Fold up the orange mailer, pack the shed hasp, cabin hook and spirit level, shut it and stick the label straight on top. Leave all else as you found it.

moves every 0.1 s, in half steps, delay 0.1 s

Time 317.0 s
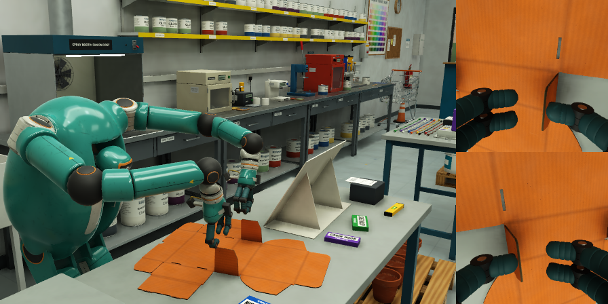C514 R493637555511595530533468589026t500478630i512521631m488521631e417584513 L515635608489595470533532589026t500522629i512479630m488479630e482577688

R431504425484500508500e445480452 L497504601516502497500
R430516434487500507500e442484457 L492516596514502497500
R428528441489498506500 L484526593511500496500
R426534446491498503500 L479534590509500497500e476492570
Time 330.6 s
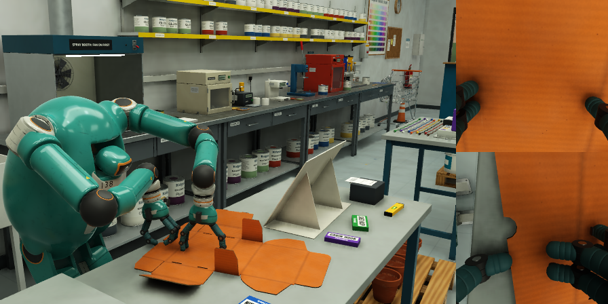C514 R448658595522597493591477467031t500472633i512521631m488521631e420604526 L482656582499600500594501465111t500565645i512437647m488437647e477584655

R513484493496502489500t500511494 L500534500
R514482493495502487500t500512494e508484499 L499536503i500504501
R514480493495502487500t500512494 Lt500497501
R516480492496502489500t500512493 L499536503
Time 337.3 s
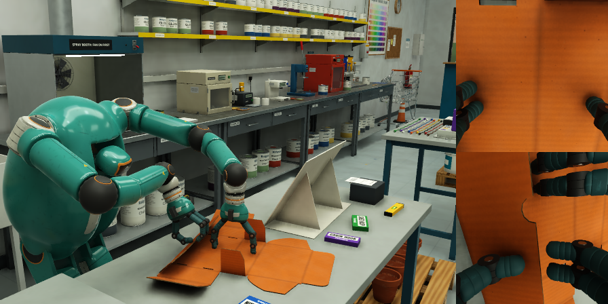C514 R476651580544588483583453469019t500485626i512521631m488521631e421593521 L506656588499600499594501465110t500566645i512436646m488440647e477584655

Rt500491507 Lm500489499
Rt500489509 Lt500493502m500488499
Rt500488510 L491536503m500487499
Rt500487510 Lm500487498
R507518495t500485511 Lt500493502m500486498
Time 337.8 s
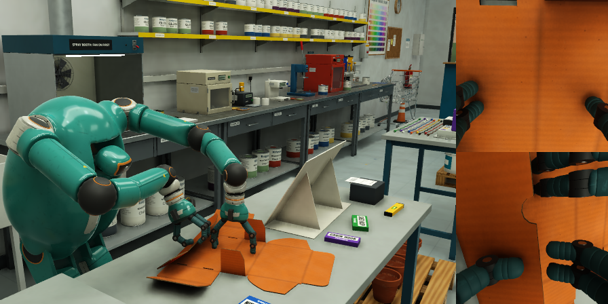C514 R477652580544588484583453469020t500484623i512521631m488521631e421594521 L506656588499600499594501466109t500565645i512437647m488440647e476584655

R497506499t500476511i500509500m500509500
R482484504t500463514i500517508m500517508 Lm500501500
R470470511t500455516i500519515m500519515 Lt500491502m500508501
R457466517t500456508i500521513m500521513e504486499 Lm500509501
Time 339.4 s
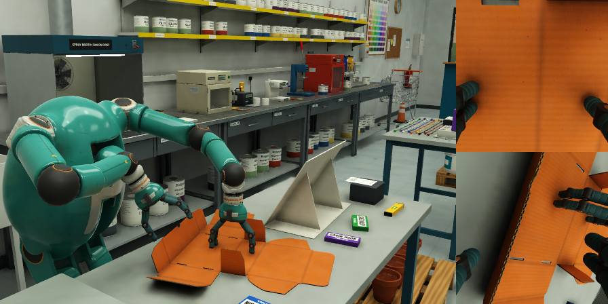C514 R457636579554584509583445515109t500436646i512563647m488563647e404581502 L506656588500600499594500465111t500564645i512438646m488434647e477584655

R504502499500500500500 Li500502501m500502501
R500508489501492497500e483490487 Lt500497501
R496520472503478497500 Lt500498501i500501501m500501501
R494528458502468495500
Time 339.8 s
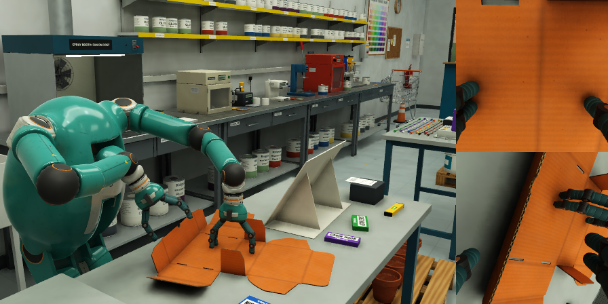C514 R457636579554583511582445517109t500436646i512563647m488563647e403580501 L506656588500600499594500465111t500564645i512438646m488434647e477584655

R493528456502464493500
R494528458502464493500 Lt500497501i500502501m500502501
R495528457502464495500 Lt500496501i500503501m500503501
R505522456506470492500 Lt500495501
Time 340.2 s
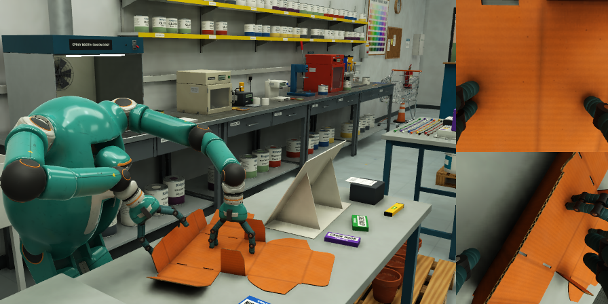C514 R455643569553580528571440538109t500436646i512563647m488563647e383573492 L506656588500600499594500465111t500564645i512438646m488434647e477584656

R523508458508484487500
R536502464509488488500
R541500477507484491500 Lt500496501
R537498491506480494500 Li500502501m500502501
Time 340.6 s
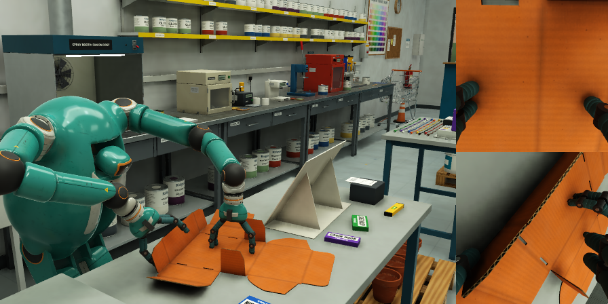C514 R458644562554575538561433543109t500436646i512563647m488563647e379570490 L506656588500600499594500465111t500564645i512438646m488434647e477584656

R528500501503476497500 Lt500497501
R527500505500474500500
R526500508498472501500
R525502510498472501500
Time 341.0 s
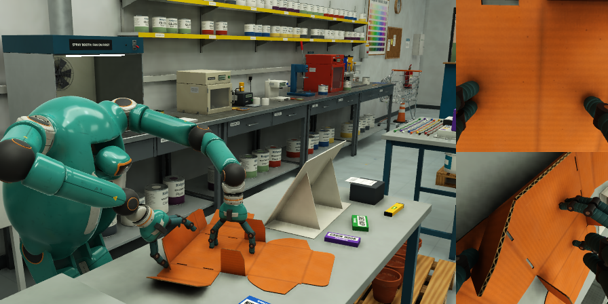C514 R464644562549572549551431551110t500435645i512563647m488563647e386563492 L506656588500600499594500465111t500564645i512438646m488434647e477584655

R522504514500472500500
R520502520502466499500t500501500
R518502527500464500500
R516502533500464500500
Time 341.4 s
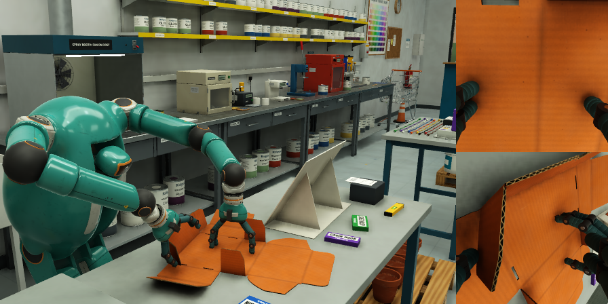C514 R469644565537572559538431561110t500435645i512563647m488563647e391567494 L506656588500600499594500465111t500564645i512438646m488434647e477584656

R514502533500464500500
R509504533500462500500t500502500
R506504534500464500500e540520522
R500502536502464499500e538514525
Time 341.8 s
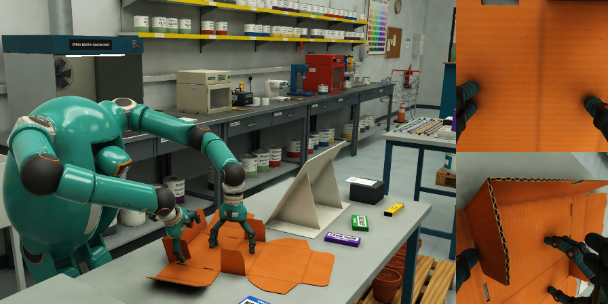C514 R471644572519572566519431570110t500436645i512563647m488563647e399574498 L506656588500600499594500465111t500564645i512438646m488434647e477584656

R496502536502464499500
R491502535500464500500
R484504533499466503500t500501501
R482502532501464502500
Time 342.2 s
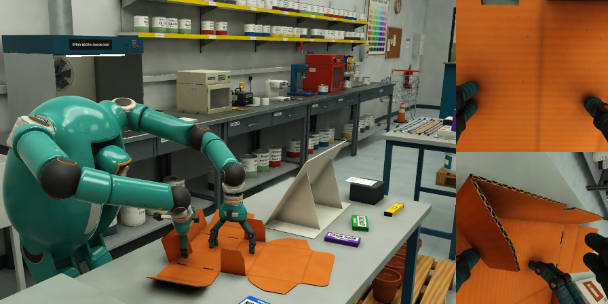C514 R469644580500572569499431572109t500436645i512563647m488563647e407578503 L506656588500600499594500465111t500564645i512438646m488434647e476584655

R478502529500464500500
R475502526500466500500
R480502520500472500500
R489502510
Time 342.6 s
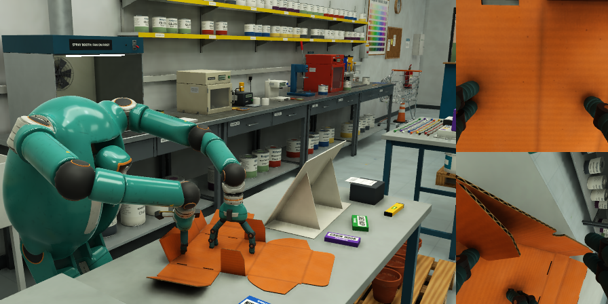C514 R463644586482572567480431569110t500436646i512563647m488563647e413580508 L506656588500600499594500465111t500564645i512438646m488434647e477584655

R499502503501496502500t500502500
Re504494501
hold
hold
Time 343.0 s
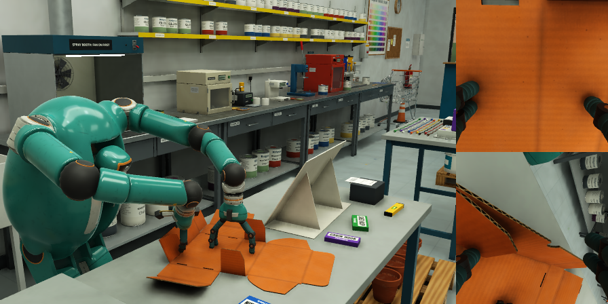C514 R461644588477572565476431568109t500437646i512563647m488563647e415580509 L506656588500600499594500465111t500564645i512438646m488434647e477584655

R517502488500516500500
R529502475500532500500
R529502468500536500500t500499500
R525502468501536502500t500499500
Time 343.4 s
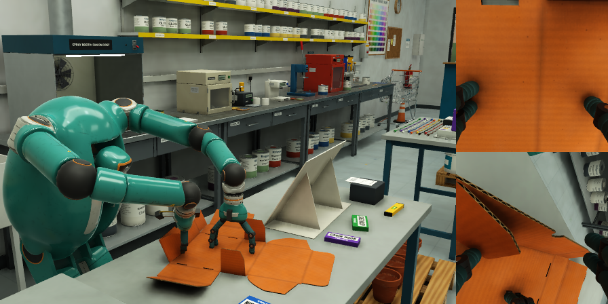C514 R464644586485572568484431570108t500437646i512563647m488563647e412579507 L506656588500600499594500465111t500564645i512438646m488434647e477584656

R522502467501536502500
R520502465500538500500e466484476
R513502464502538499500e463480475
R508500463502536499500e461482474 L495528504502498499500
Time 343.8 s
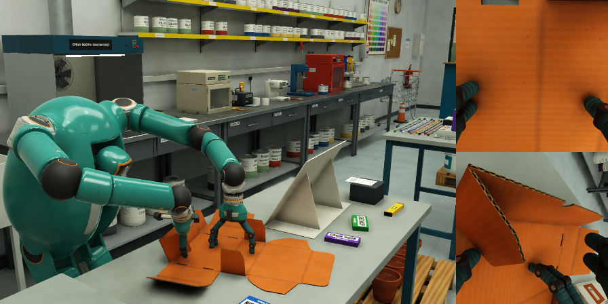C514 R469644579504572569504431572109t500436646i512563647m488563647e406577502 L506656588500600499594500465111t500564645i512438646m488434647e477584655

R504502463498536501500 L498490507502492499500
R505494466496532501500 L504446511502484499500
R511468477484520503500 L512406511499478498500t500496501i500502501
R515448488474506509500 L508402516500476500500t500502499i500497499m500502499
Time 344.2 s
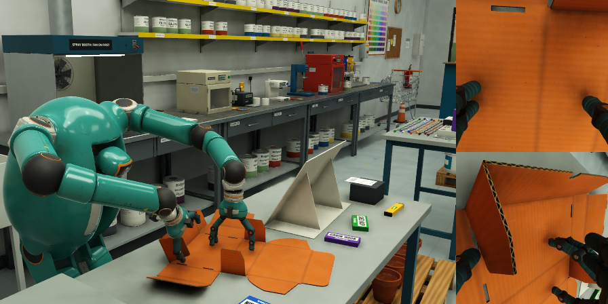C514 R471643570522573565523432569109t500436646i512563647m488563647e398572497 L506651589500600500596500471107t500562646i512440647m488435647e478582658

R516448498469498513500 L504430524501472504500t500503499i500497499
R513472500480496509500 L502470518499480504500e506478517
R504496501493498505500 Li500499500
hold
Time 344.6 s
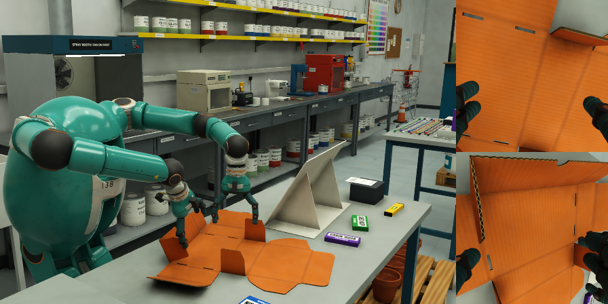C514 R474633569518585549528447580109t500436646i512563647m488563647e403559500 L507635593499600500599501488109t500563645i512437646m488438647e480573663

hold
hold
R503490503492500503500 L502488506500494500500
R508482506485498505500 L505476513499484503500
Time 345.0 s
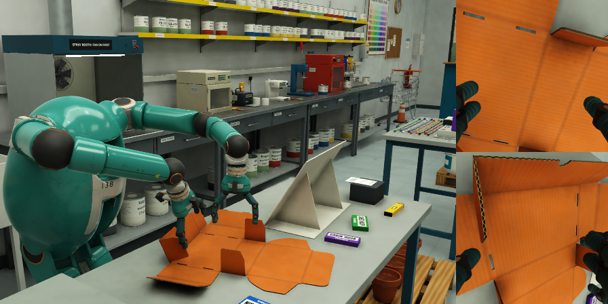C514 R474633568518585549528448580109t500436646i512563647m488563647e404559500 L507635593499600500599501488109t500564645i512437646m488437647e481573663

R515482514478498510500 L502478525498474505500
R521490522471498513500 L498490537498468505500
R524496532467498514500 L497494539498466505500
R525504536464500513500 L498498541498464507500
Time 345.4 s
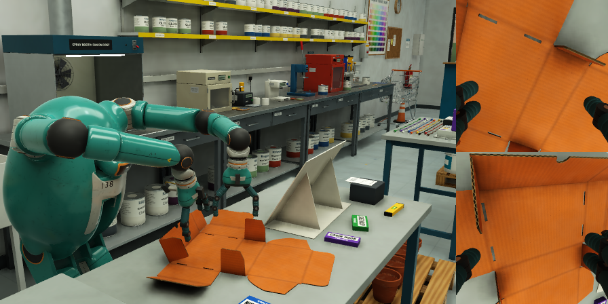C514 R477629571512593534530464588109t500436646i512563647m488563647e412553507 L507630598497600498600503506109t500564645i512437646m488437647e482571669

R526516537466500512500e572478585 L495500540498464507500
R524528538468500511500 L495498540498464507500
R520550531474500509500 L495496540498464507500
R513574525481500507500 L495498540500464506500
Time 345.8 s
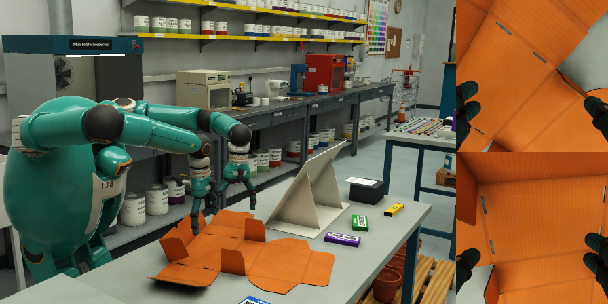C514 R482632578503600509532490594109t500436646i512563647m488563647e428549525 L507628607493600494594508532109t500564645i512437646m488437647e483571679

R507584513491500503500 L496498537499466504500
R501584504 L494498538498464505500e497494550
R501572502 L492498537496464506500
R501556502 L491498535498464505500
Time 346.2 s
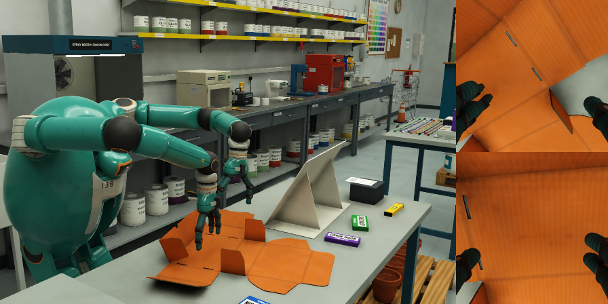C514 R484649581500600500532500595109t500436646i512563647m488563647e435559534 L505628615491599491581512557109t500564645i512437646m488437647e482571690

R500530500 L488500532498464505500
Re502498506 L483502529496464506500
L480502526495466504500
L479502524495466504500
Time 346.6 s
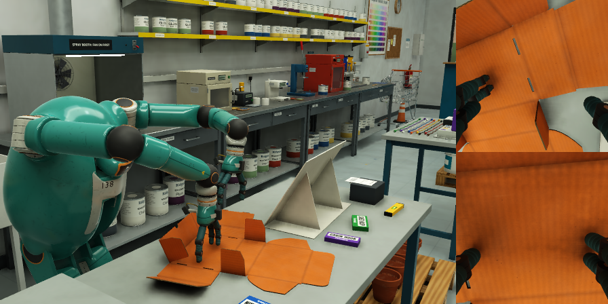C514 R484656581500600500531500595109t500436646i512563647m488563647e435563535 L503627622491599486562517577109t500564645i512437646m488437647e480571700

L476504523495464504500
L473504520495464504500
L469506515494464502500
L467506514494466502500
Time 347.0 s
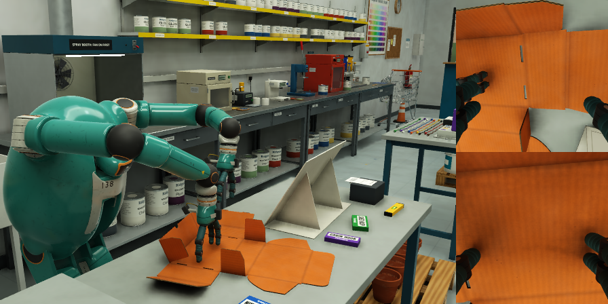C514 R484656581500600500531500595109t500436646i512563647m488563647e435562535 L497627627494598479539521590109t500564645i512437646m488437647e477571710

R500502500 L464506513492466503500
L462506511492464503500e485492535
L464508511494464502500
L463506509494464502500
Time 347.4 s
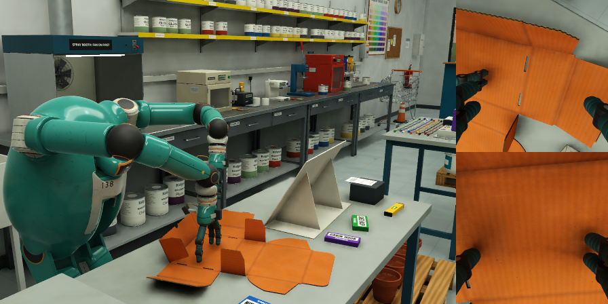C514 R484656581500600500531500595109t500436646i512563647m488563647e436563535 L490629630499596473513527595109t500564645i512437646m488437647e474570718

L463506509492464501500
L461510510492464501500
L460516508489466500500
L463522503483470500500
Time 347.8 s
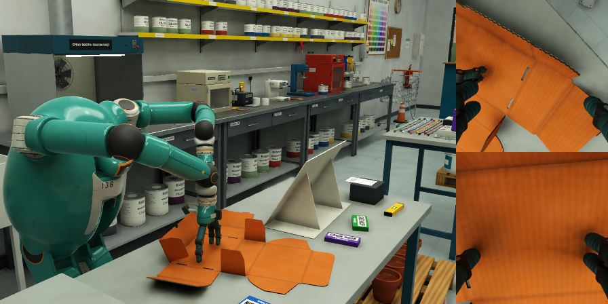C514 R484656581500600500531500595109t500436646i512563647m488563647e436562535 L482630632506595469487532594109t500564645i512437646m488437647e470570724

L466534493475478496500
L469542485469488492500
L474548482467496491500
L478546480467498491500
